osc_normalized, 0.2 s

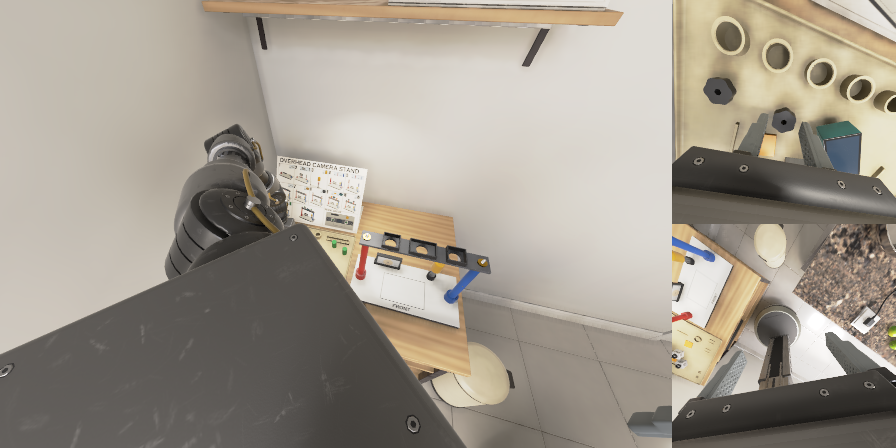R 352 -160 536, 0 0 -100, 0 -100 0, 110. L 224 704 42, 0 0 -100, 77 -64 0, 44. Base. Head 58 49. Camera 92 67 833, 35 56 -75, 85 -53 0

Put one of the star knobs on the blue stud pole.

[0.000, 0.000, 0.000, 0.000, 0.000, 0.000, -1.00, -0.002, -0.002, -0.068, 0.000, 0.000, 0.000, 0.20, 0.000, 0.000, 0.000, 0.000, 0.000]
